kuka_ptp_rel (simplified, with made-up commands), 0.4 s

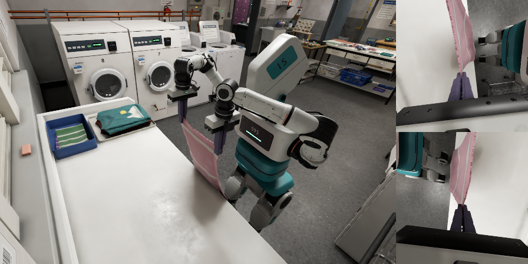R joints 150 33 -125 85 -43 100 -52, 426 -218 1207, -1 0 -100, 100 4 -1, 3. L joints 139 15 -106 77 -43 100 -27, 414 53 1207, -1 -1 -100, -100 -5 1, 3. Torso joints 350. Base. Camera 847 526 1731, -47 -68 -57, -84 54 6

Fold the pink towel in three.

R: PTP_REL {A1 -0.59, A2 -0.37, A3 -0.08, A4 -0.74, A5 -0.10, A6 -0.01, A7 -0.39}
R: GRIP(0.1)
L: PTP_REL {A1 -0.45, A2 -0.25, A3 -0.19, A4 -0.72, A5 -0.18, A6 0.10, A7 -0.48}
L: GRIP(0.0)
SET_base({forward -0.6, left 0.0, turn_left 0.03})
